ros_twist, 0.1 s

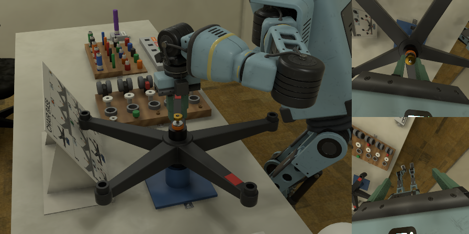R 402 -159 455, 0 0 -100, 0 -100 0, 110. L 196 519 206, -1 0 -100, -66 -75 1, 26. Base. Camera -319 1386 803, 44 -73 -52, -86 -51 0

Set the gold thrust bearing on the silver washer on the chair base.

right_twist: {linear: {x: 0.000, y: 0.000, z: 0.000}, angular: {x: 0.00, y: 0.00, z: 0.00}}
right_gripper: {position: 0.110}
left_twist: {linear: {x: 0.000, y: -0.001, z: -0.044}, angular: {x: 0.00, y: 0.00, z: 0.00}}
left_gripper: {position: 0.014}
cmd_vel: {linear: {x: 0.000, y: 0.000}, angular: {z: 0.00}}
